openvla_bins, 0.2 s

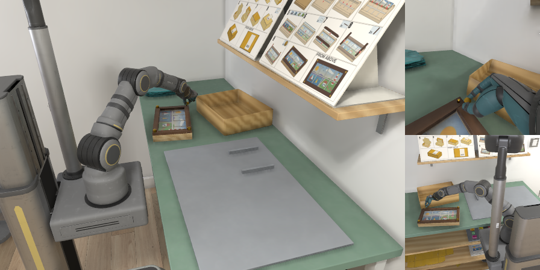R -73 -161 1552, -26 51 82, 83 -32 46, 3, tips 14 28 104, 13 50 106, 5 37 54. Base. Camera 631, -3 -89 -45

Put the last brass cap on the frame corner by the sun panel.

128 128 131 128 128 128 0 128 128 128 128 128 128 128 128 128 128 128 128
